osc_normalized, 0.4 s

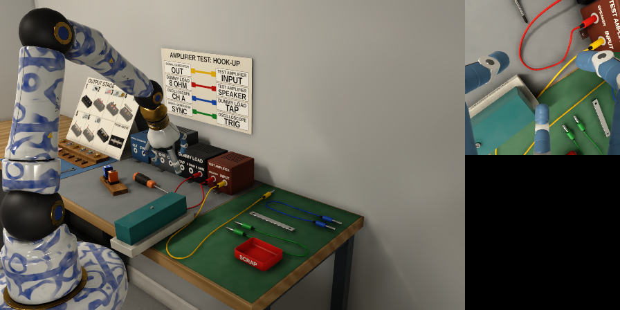R 482 280 161, 35 28 -89, 75 -66 9, 76, tips 0 -46 146, 40 23 146, -40 23 146. Base. Camera -19 -836 631, 50 79 -35, 84 -54 -1

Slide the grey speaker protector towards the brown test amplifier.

[-0.350, -0.425, -0.025, -0.006, 0.150, -0.504, -0.08, 0.000, 0.000, 0.000, 0.000, 0.000, 0.000, 0.000, 0.000, 0.000, 0.000, 0.000, 0.000]
